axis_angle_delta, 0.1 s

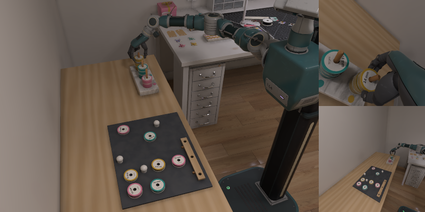R 465 -698 109, 0 0 -100, 100 -8 0, 49, tips 15 14 124, 24 78 125, 7 78 125, -10 43 56, -22 42 50. Base. Camera 825 700 948, -25 -72 -64, -94 34 -3

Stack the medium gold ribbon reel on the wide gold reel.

position: 0.0 0.0 -1.0; rotation: -0.90 -0.41 -0.14 0.1; gripper: 3.4; thumb: 0.1 1.5 -0.2; index: -0.1 -0.8 -0.1; middle: 0.0 -0.7 -0.2; ring: 0.0 0.0 0.0; little: 0.0 0.0 0.0
base: 0.0 0.0 0.0
